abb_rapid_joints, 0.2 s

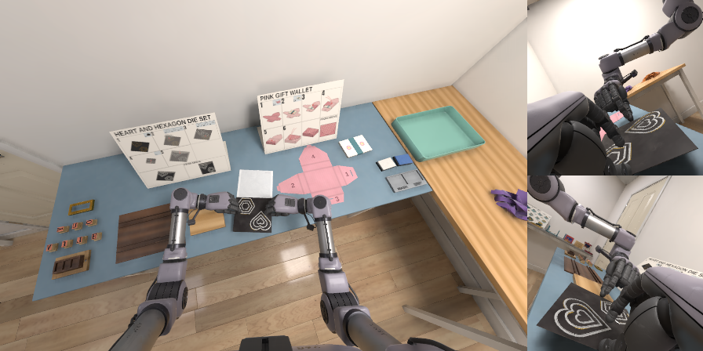R joints -1 -2 97 68 -86 -73, 383 -38 61, -3 56 -83, 23 81 54, 10, tips 15 29 125, 22 64 126, 5 44 75, -11 40 66, -27 38 60. L joints 8 9 86 80 -95 -78, 399 108 62, -13 -56 -82, -9 83 -55, 10, tips 15 -29 125, 22 -64 125, 5 -44 74, -11 -40 67, -27 -38 60. Torso joints 621. Base. Head -3 66. Camera 220 -3 831, 41 -2 -91, -5 -100 0
T_ROB_R: MoveAbsJ [-1.4,-1.7,97.5,68.2,-85.8,-72.6], vmax, fine, tool0;
T_ROB_R: g_MoveTo 9.6;
T_ROB_R: Set_thumb [15.1,29.1,124.5];
T_ROB_R: Set_index [21.9,63.6,125.5];
T_ROB_R: Set_middle [5.0,43.7,74.6];
T_ROB_R: Set_ring [-11.3,40.4,65.9];
T_ROB_R: Set_little [-27.0,37.5,59.8];
T_ROB_L: MoveAbsJ [7.6,8.8,86.1,80.1,-94.6,-77.8], vmax, fine, tool0;
T_ROB_L: g_MoveTo 10.0;
T_ROB_L: Set_thumb [15.4,-28.7,124.6];
T_ROB_L: Set_index [22.0,-63.8,125.4];
T_ROB_L: Set_middle [5.0,-43.7,74.2];
T_ROB_L: Set_ring [-11.3,-39.9,66.5];
T_ROB_L: Set_little [-27.0,-37.6,59.6];
Set_torso [620.9];
Set_base [0.0,0.0,0.0];
Set_head [-3.0,65.9];

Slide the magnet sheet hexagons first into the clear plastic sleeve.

T_ROB_R: MoveAbsJ [-3.1,-2.0,97.9,68.1,-85.3,-74.0], vmax, fine, tool0;
T_ROB_R: g_MoveTo 0.0;
T_ROB_R: Set_thumb [15.9,34.9,122.8];
T_ROB_R: Set_index [21.8,63.7,125.6];
T_ROB_R: Set_middle [5.0,43.4,74.3];
T_ROB_R: Set_ring [-11.3,40.4,65.8];
T_ROB_L: MoveAbsJ [5.9,9.0,86.6,80.4,-94.0,-78.9], vmax, fine, tool0;
T_ROB_L: g_MoveTo 0.0;
T_ROB_L: Set_thumb [16.4,-35.0,123.5];
T_ROB_L: Set_index [21.9,-63.4,125.6];
T_ROB_L: Set_middle [5.0,-43.7,74.7];
T_ROB_L: Set_ring [-11.3,-40.4,66.4];
T_ROB_L: Set_little [-27.1,-37.6,60.0];
Set_base [0.0,0.1,0.0];
Set_head [-3.1,65.9];
